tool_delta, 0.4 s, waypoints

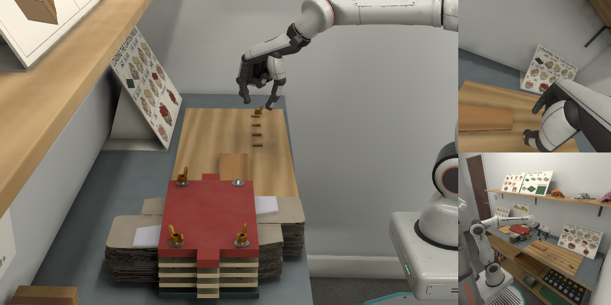R 82 579 1571, -7 100 1, -87 -7 48, 26, tips 22 34 177, 22 99 178, 9 62 105, -14 57 94, -30 55 84. Base. Camera 759, 0 42 91, 100 -1 0

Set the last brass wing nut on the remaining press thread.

R362563501500498503499t500501500i500499500m500500500r500500500l500501499 B500500500
